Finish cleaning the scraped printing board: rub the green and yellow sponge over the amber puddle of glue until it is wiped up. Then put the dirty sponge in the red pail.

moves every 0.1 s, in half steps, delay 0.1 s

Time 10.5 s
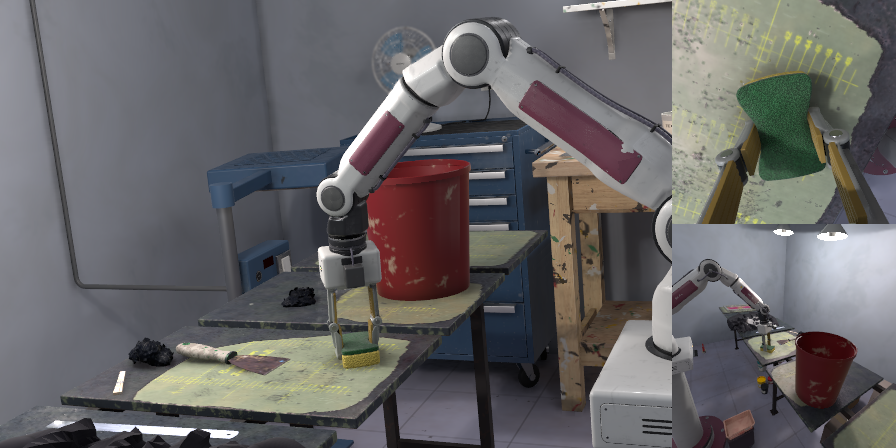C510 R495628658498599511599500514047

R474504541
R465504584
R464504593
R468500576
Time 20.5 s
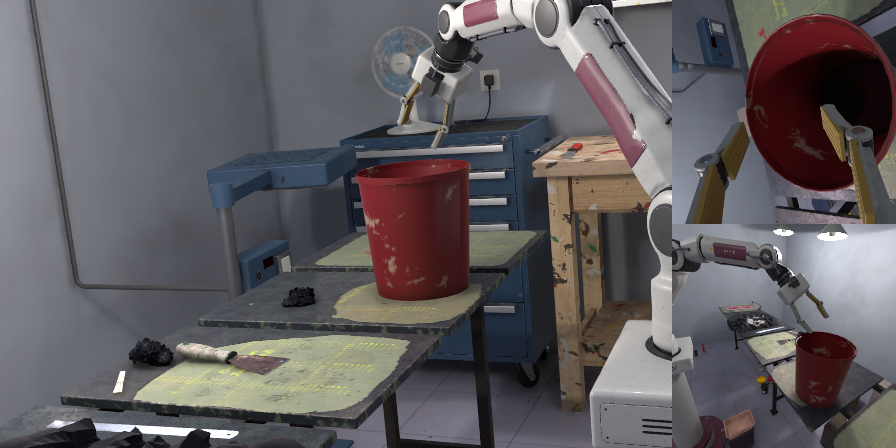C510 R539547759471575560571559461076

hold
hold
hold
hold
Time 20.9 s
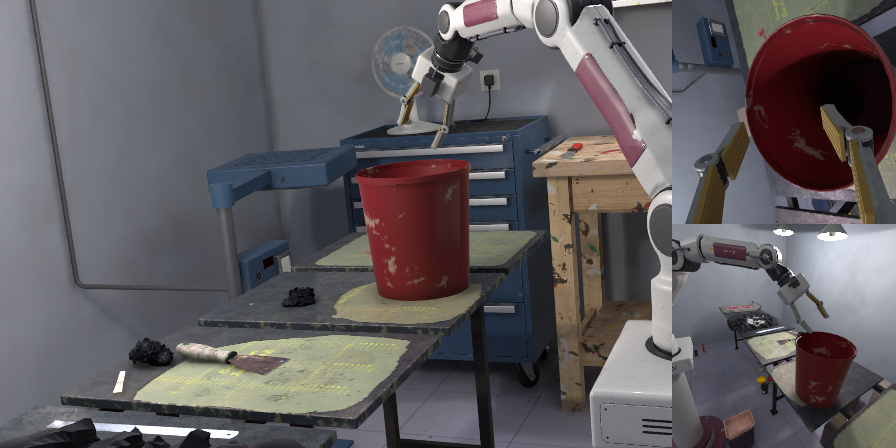C510 R539547759471575560571559461076

done
